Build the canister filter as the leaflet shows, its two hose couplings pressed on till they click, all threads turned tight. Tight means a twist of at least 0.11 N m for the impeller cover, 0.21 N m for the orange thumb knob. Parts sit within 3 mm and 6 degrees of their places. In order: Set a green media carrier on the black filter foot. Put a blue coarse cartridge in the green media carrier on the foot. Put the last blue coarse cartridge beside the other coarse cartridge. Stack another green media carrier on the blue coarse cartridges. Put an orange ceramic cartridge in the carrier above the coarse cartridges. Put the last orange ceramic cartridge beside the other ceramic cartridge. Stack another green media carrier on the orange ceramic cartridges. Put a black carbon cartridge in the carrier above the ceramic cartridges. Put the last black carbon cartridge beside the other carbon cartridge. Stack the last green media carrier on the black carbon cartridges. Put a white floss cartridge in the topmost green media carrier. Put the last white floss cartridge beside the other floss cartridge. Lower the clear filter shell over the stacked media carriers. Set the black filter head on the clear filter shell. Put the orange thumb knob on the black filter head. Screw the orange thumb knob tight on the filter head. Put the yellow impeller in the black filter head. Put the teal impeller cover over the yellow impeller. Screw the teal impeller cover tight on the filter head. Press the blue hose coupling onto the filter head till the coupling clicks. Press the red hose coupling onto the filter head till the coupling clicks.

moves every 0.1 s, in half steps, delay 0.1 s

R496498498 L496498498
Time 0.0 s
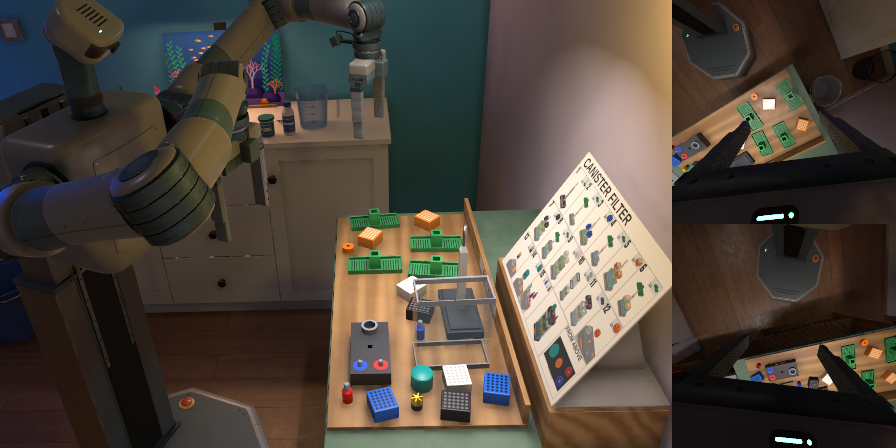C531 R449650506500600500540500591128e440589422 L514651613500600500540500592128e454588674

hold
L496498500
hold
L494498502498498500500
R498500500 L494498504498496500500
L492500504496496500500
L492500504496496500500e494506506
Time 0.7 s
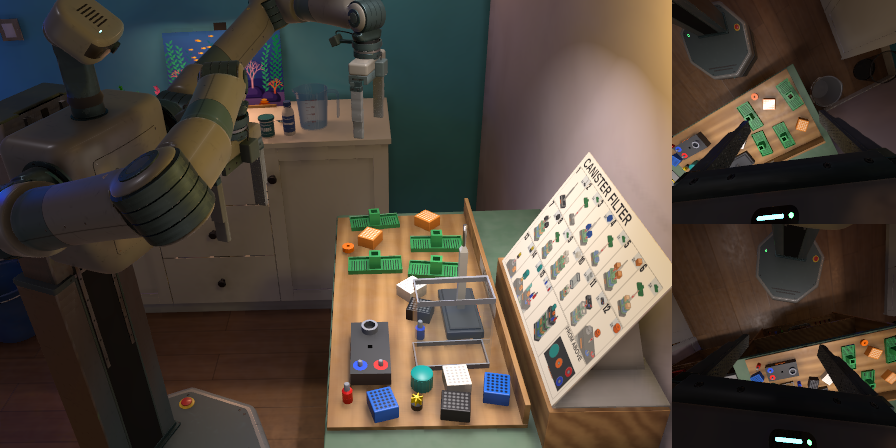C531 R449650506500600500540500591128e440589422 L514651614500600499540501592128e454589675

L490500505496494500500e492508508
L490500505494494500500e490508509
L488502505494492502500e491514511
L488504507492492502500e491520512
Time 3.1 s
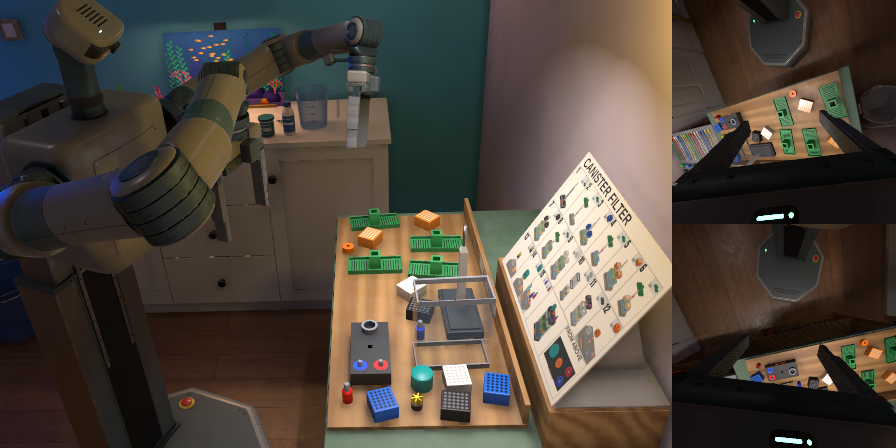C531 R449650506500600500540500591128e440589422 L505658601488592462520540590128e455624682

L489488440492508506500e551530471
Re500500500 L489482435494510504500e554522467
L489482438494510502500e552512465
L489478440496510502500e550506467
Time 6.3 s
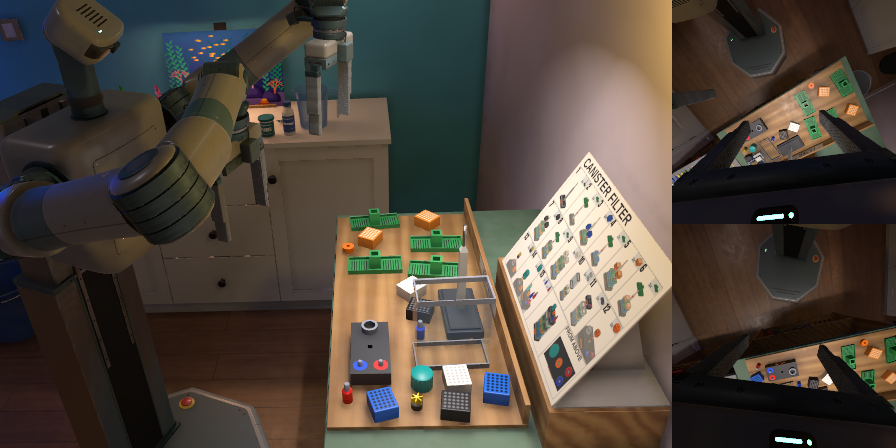C531 R449650506500600500540500591128e440588422 L491624558496600495542506590128e485581642

L494486500e493478490
L494488500504498496500e494482494
L494490502
L494492500502498498500
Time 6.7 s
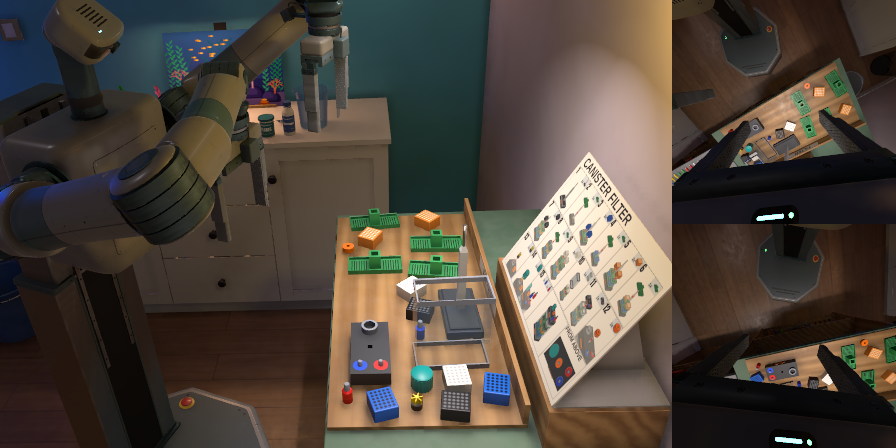C531 R449650506500600500540500591128e440588422 L490622558499600499541502591128e484577641

L496494500
hold
hold
hold
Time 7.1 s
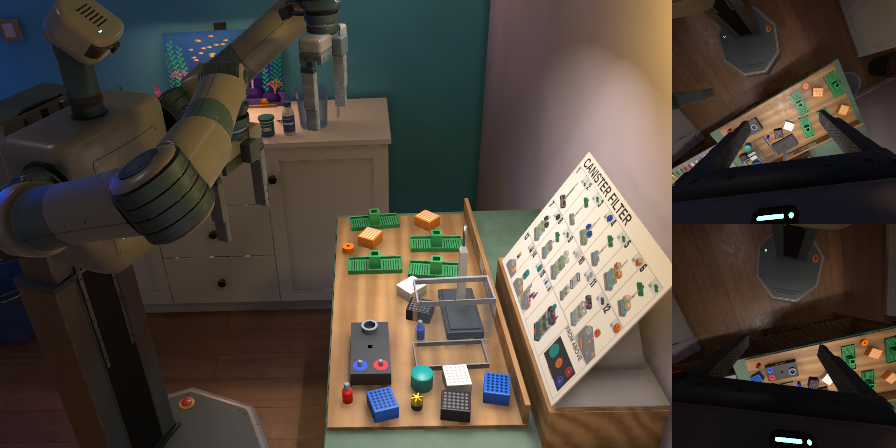C531 R449650506500600500540500591128e440589422 L490621559500600499540501591128e483576640

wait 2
L494496498
hold
L494496498
hold
L496498498
hold
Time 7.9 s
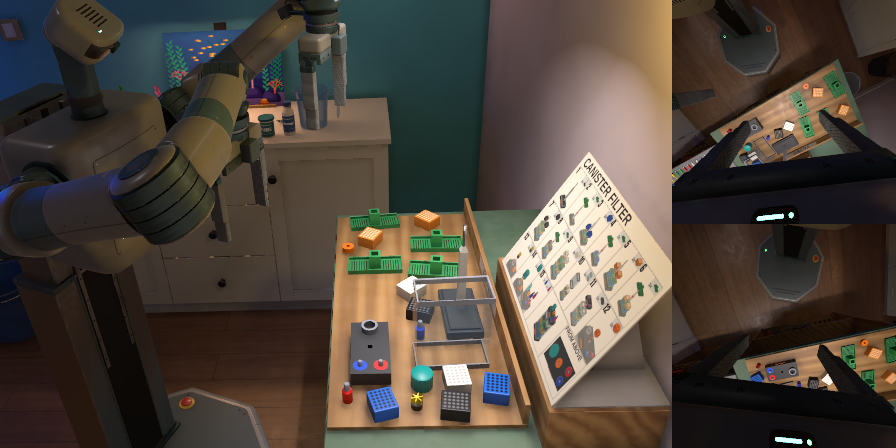C531 R449650506500600500540500591128e440589422 L490620559500600499540501591128e483575640

hold
B501500503
L496498498 B503499513
B508498528
B512498544
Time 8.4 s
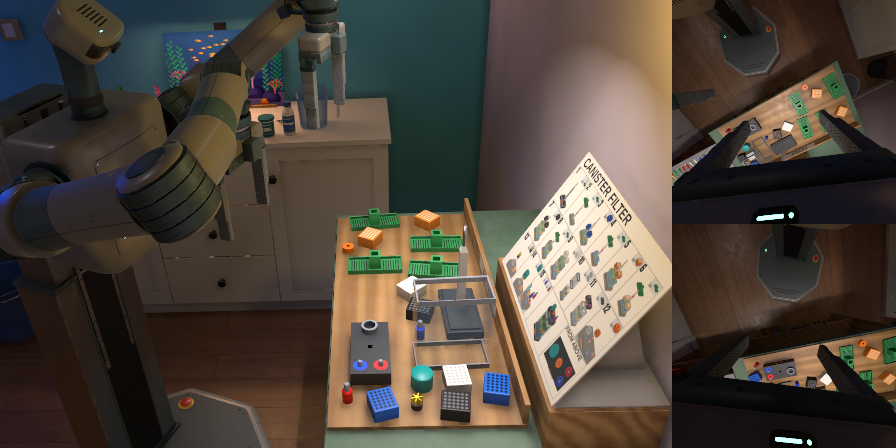C531 R450650507500600500538500593128e442589423 L489620561500600500538500593128e482575642

B516498556
B518497564
B518497567
B517498565
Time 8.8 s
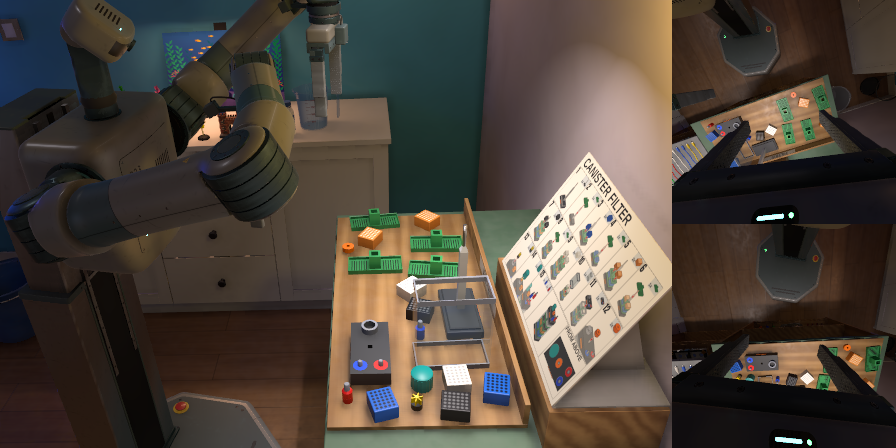C531 R461650520500600500521500598128e466589434 L491621579500600499521501598128e470575656

B516498558
B513498547
L498498496502500500500 B509498533
B504499516
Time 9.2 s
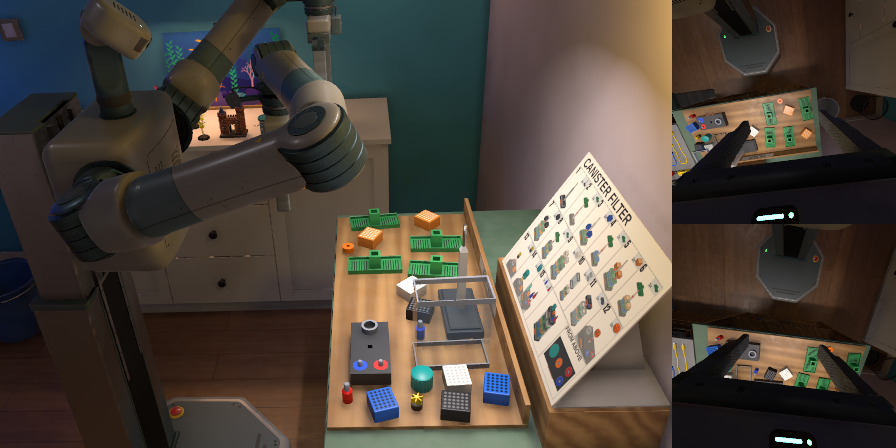C531 R468650532500600500506500600128e489588450 L488621595500600499506501600128e453575669

hold
hold
hold
hold
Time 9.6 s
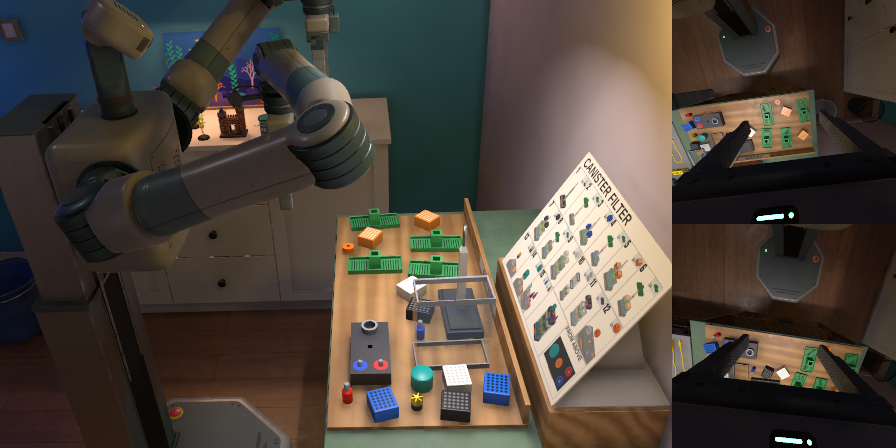C531 R469650533500600500503500600128e492588452 L487620597500600500503500600128e451575671

hold
hold
hold
hold
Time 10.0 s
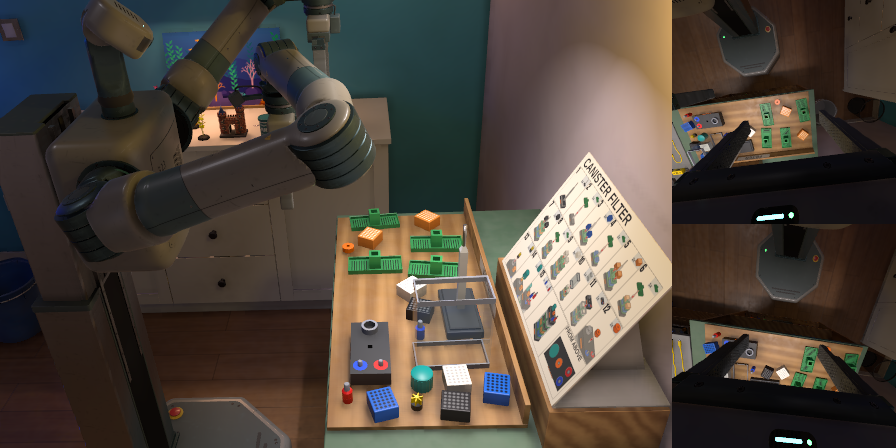C531 R469650534500600500503500600128e492589453 L487621598500600500503500600128e451575671

hold
R498498498
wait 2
L506508492500500498497
L513522487500502496491
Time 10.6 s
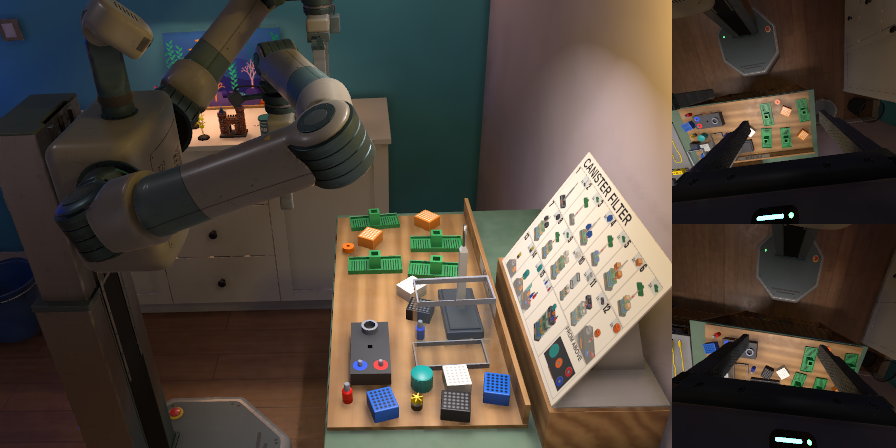C531 R469650533500600500503500600128e492589452 L487621598500600500503500600128e451575671

L529542478500502494500
L543558472500504492491
L556576463499504490500
L564588457499504486491
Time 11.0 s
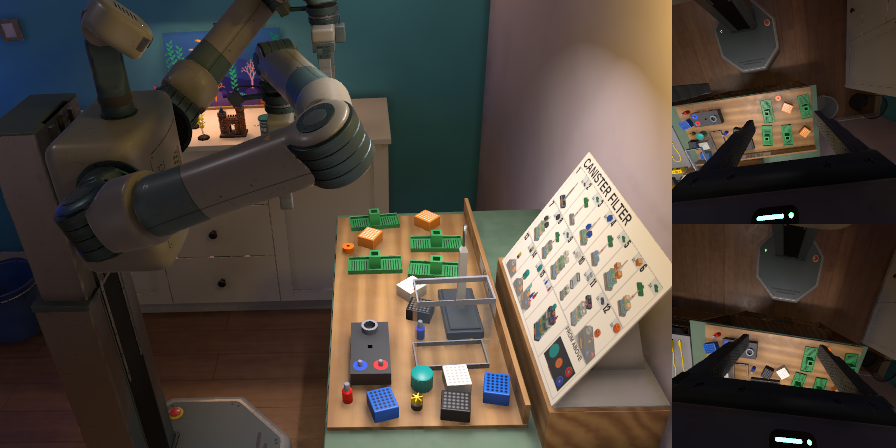C531 R469650533500600500503500600128e492588452 L492627595503600500504500600110e454577669

L568594452499504484500e551528475
L570596452499506484491e553528471
L572596452497506484500
L572598452497506484491
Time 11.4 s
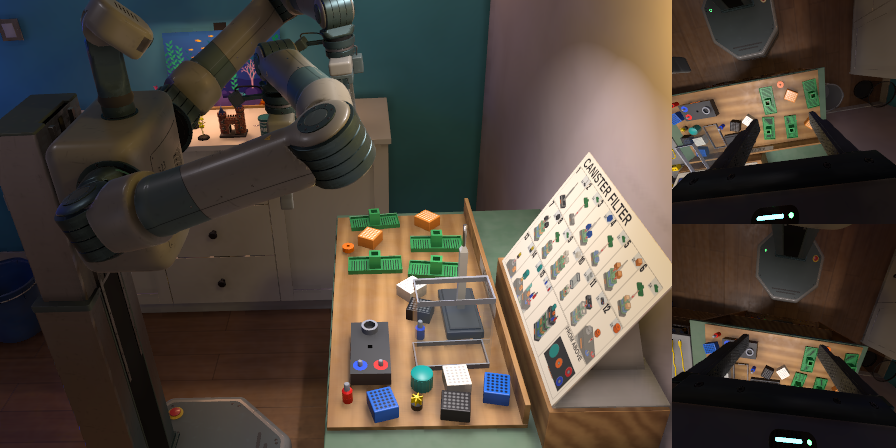C531 R469650533500600500503500600128e492588452 L504643588510599500507500600092e463582665

L572598452497504484500
L572598452497506484491
L572596450497506484500e556544459
L572596452497506484491
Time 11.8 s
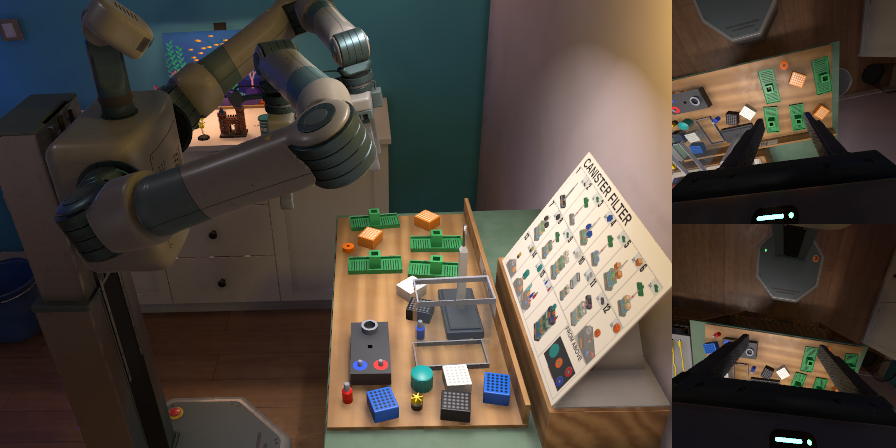C531 R469650533500600500503500600128e492588453 L517661580518598498510500599074e473589659

L574596452497504484500
L574598452497504484491
L574598452497504484500
L572596452497506482491e548562453
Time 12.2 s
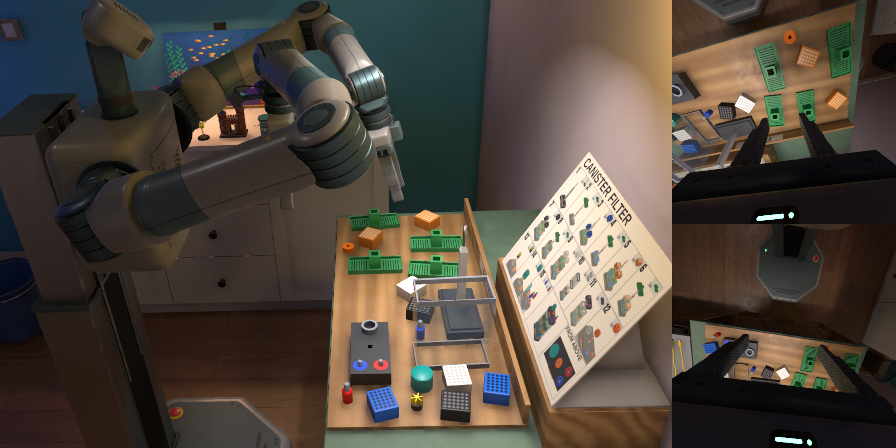C531 R469650533500600500503500600128e492588453 L530678572526596496513500599056e482598652

L572596452497506482500e544560454
L570594452497506484495e542562452
L562588459497504486500e536562456
L550578467497502488500
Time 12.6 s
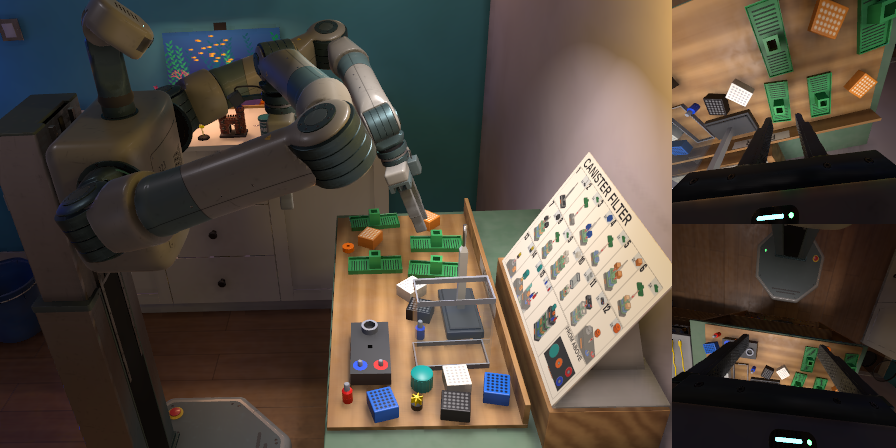C531 R469650533500600500503500600128e492588453 L541693565534594494516500599042e490608644

L531560480
L515544487
L504524496
hold
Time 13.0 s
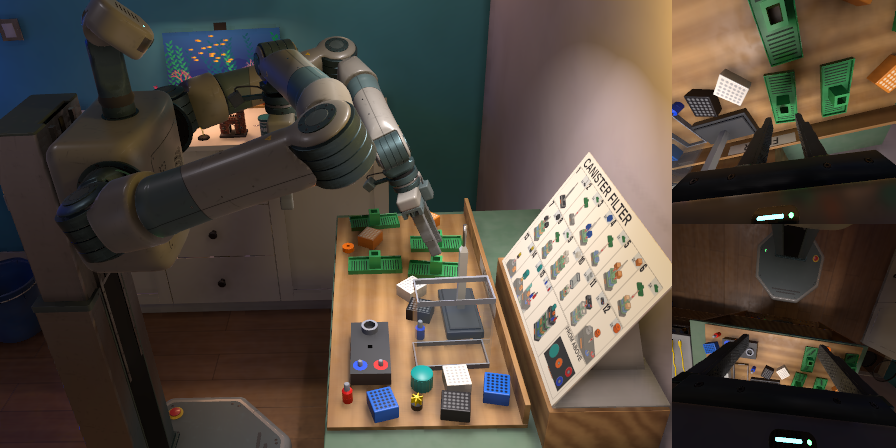C531 R469650533500600500503500600128e492588453 L549707559539592493518500598042e494616639

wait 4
L498498500
hold
L500498500
hold
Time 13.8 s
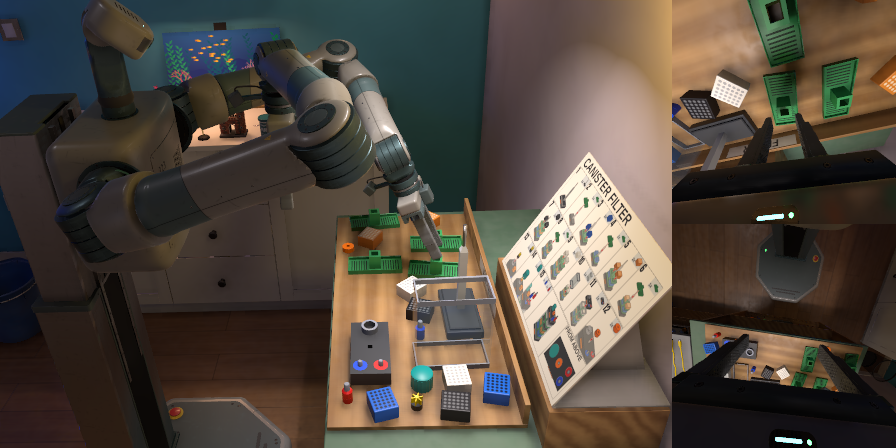C531 R469650533500600500503500600128e492588453 L550709559539592492518501598042e494618639

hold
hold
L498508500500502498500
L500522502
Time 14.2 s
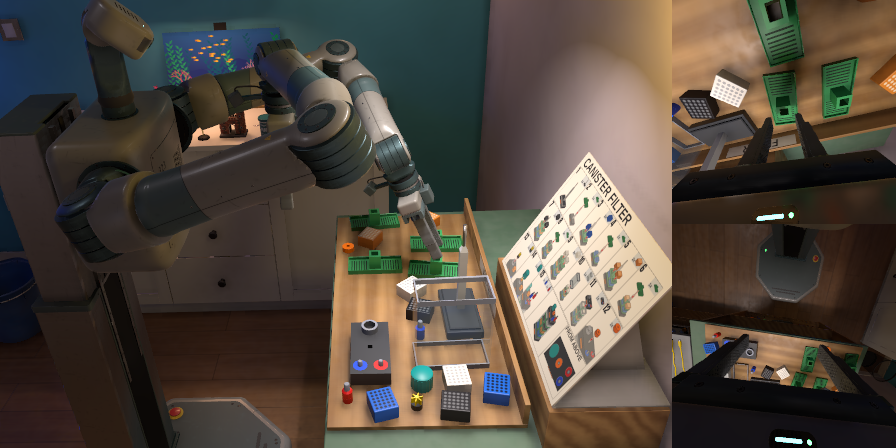C531 R469650533500600500503500600128e492588453 L550709559539592492518501598042e494618639

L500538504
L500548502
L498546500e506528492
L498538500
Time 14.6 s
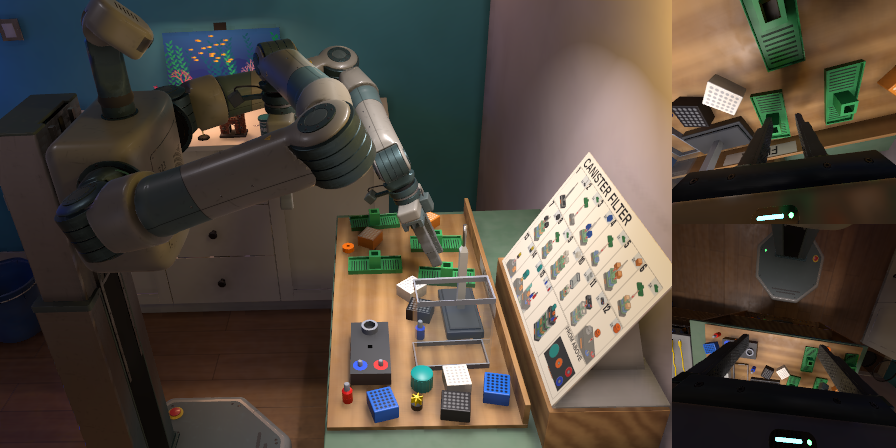C531 R469650533500600500503500600128e492588453 L550716560540591492519501598042e495622639

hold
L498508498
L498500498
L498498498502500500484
